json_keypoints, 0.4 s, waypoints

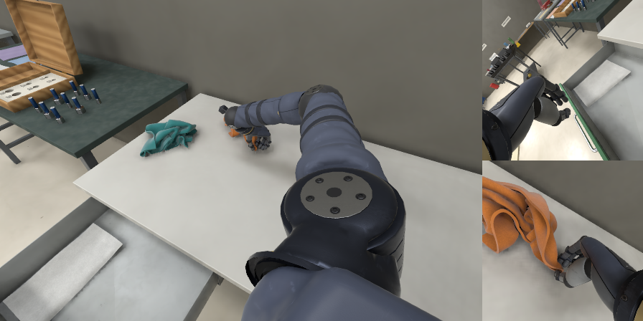R 419 -705 817, -2 -5 -100, -34 -94 5, 12, tips 15 29 124, 21 56 126, 4 57 125, -13 58 122, -28 59 109. L 531 122 962, 9 -1 -100, -99 13 -9, 13, tips 15 -33 124, 21 -60 125, 4 -61 125, -12 -61 122, -28 -63 109. Base. Head -58 44. Camera 94 -70 1421, 38 -61 -70, -85 -53 0
{"right": {"points": [420.9, -699.6, 936.6, 424.2, -690.3, 816.0, 413.3, -720.5, 817.6], "thumb": [15.0, 29.5, 124.1], "index": [20.9, 56.1, 125.8], "middle": [4.2, 57.3, 125.2], "ring": [-12.6, 57.7, 121.8], "little": [-27.7, 58.8, 109.3]}, "left": {"points": [520.8, 123.7, 1081.2, 515.2, 124.2, 960.2, 547.6, 119.9, 963.2], "thumb": [15.3, -32.7, 124.0], "index": [21.1, -60.5, 125.5], "middle": [4.0, -60.6, 125.3], "ring": [-12.1, -61.4, 121.9], "little": [-27.8, -63.1, 108.7]}, "base": [0.0, 0.0, 0.000], "head": [-1.011, 0.769]}

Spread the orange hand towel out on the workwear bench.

{"right": {"points": [421.0, -699.8, 935.1, 422.2, -696.1, 814.7, 415.4, -714.9, 815.8], "thumb": [15.0, 36.3, 124.3], "index": [20.9, 47.6, 124.5], "middle": [4.2, 49.2, 125.3], "ring": [-12.6, 48.5, 121.9], "little": [-27.8, 49.8, 109.4]}, "left": {"points": [520.8, 123.8, 1081.2, 515.1, 124.3, 960.2, 547.7, 120.0, 963.2], "thumb": [15.2, -32.7, 123.9], "index": [21.0, -60.6, 125.5], "middle": [4.1, -60.5, 124.8], "little": [-27.8, -63.6, 108.8]}, "base": [0.0, 0.0, 0.001], "head": [-1.009, 0.769]}
